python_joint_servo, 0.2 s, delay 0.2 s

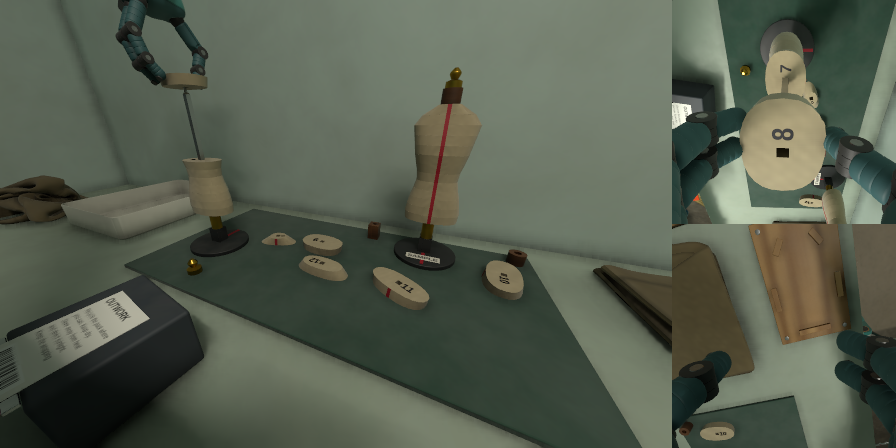R joints 93 105 -65 115 -68 96 39, 359 -398 1091, 0 0 -100, -100 8 0, 72, tips 0 -46 146, 12 44 146, -12 44 146. L joints 114 94 -93 69 -63 102 3, 447 511 1133, -1 -17 -98, 100 5 -2, 51, tips 0 34 145, 12 -33 146, -12 -35 146. Torso joints 469. Base. Head 30 24. Camera 188 46 1054, 79 46 -40, 50 -87 0
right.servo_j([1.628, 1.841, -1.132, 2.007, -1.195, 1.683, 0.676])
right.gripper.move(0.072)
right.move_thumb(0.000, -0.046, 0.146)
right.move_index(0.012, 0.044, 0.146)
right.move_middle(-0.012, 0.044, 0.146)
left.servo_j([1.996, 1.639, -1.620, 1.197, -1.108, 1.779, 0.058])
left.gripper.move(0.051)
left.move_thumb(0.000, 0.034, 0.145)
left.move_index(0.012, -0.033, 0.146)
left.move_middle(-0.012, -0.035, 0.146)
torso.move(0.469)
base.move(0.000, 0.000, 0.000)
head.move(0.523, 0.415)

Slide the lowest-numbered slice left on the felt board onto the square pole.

right.gripper.move(0.073)
left.servo_j([1.943, 1.657, -1.625, 1.236, -1.088, 1.715, 0.051])
left.gripper.move(0.036)
left.move_thumb(0.000, 0.018, 0.142)
left.move_index(0.012, -0.025, 0.145)
left.move_middle(-0.012, -0.019, 0.143)
